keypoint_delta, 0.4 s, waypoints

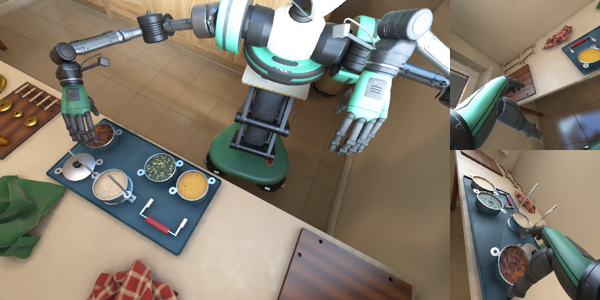R -376 619 413, 6 98 -20, 28 -21 -94, 96, tips 15 -22 118, 21 115 119, 4 116 119, -13 116 116, -28 112 97. L 298 412 303, 0 100 0, 30 0 95, 96, tips 15 12 123, 21 -106 124, 4 -106 125, -13 -107 122, -28 -104 102. Base. Camera 710, 7 87 49, 100 -7 0

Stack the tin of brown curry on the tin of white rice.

R501553499500498495498500504t500503502i500495503m500498502r500497502l500491506 L500500500 B500500500
